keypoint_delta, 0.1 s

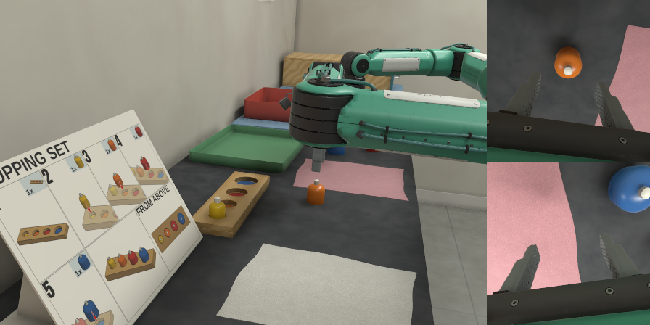R 335 377 1461, -1 100 0, 28 0 96, 74. L 195 372 1141, 0 100 0, 28 0 96, 66. Base. Camera 478, 1 32 95, 100 -3 0

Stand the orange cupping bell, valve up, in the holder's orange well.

R534502543502500501502499500 L500500500 B500500500
